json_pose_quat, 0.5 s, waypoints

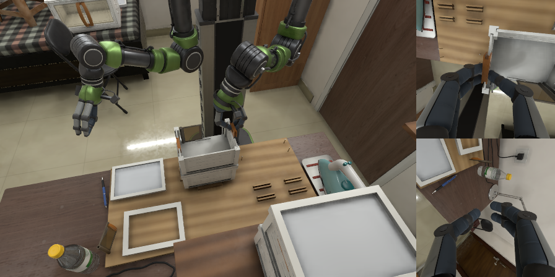R 324 -565 301, 71 -35 -60, 64 -1 77, 17, tips 0 -18 145, 12 16 146, -12 16 147. L 376 -104 262, 10 16 -98, 1 -99 -15, 2, tips 0 10 143, 12 -9 146, -12 -10 146. Base. Camera 833 -278 842, -59 12 -80, 21 98 -1
{"right": {"position": [0.324, -0.565, 0.301], "rotation": [0.408, 0.687, 0.574, 0.180], "gripper": 0.017, "thumb": [0.000, -0.018, 0.145], "index": [0.012, 0.016, 0.146], "middle": [-0.012, 0.016, 0.147]}, "left": {"position": [0.376, -0.104, 0.262], "rotation": [0.078, -0.996, -0.003, -0.051], "gripper": 0.002, "thumb": [0.000, 0.010, 0.143], "index": [0.012, -0.009, 0.146], "middle": [-0.012, -0.010, 0.146]}, "base": [0.000, 0.000, 0.000]}

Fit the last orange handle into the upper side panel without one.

{"right": {"index": [0.012, 0.017, 0.146], "middle": [-0.012, 0.017, 0.147]}, "left": {"position": [0.375, -0.103, 0.251], "rotation": [0.095, -0.995, -0.009, -0.035], "gripper": 0.000, "thumb": [0.000, -0.018, 0.126], "index": [0.012, 0.017, 0.131], "middle": [-0.012, 0.019, 0.129]}}
